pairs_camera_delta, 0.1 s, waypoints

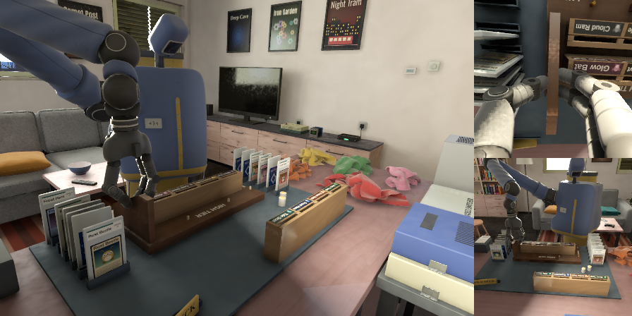R -260 103 708, -1 95 31, 67 -23 71, 9, tips 0 -17 175, 15 15 177, -15 15 177. Base. Camera 436, 4 -96 -28

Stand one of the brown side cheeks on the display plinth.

position x=+0 y=+0 z=+0 rotation rx=-0.2 ry=-0.2 rz=+0.6 grip=-9 thumb thumb_x=+0 thumb_y=+13 thumb_z=-5 index index_x=+0 index_y=-12 index_z=-5 middle middle_x=+0 middle_y=-11 middle_z=-4 | base forward=+0 left=+0 turn_left=+0.0
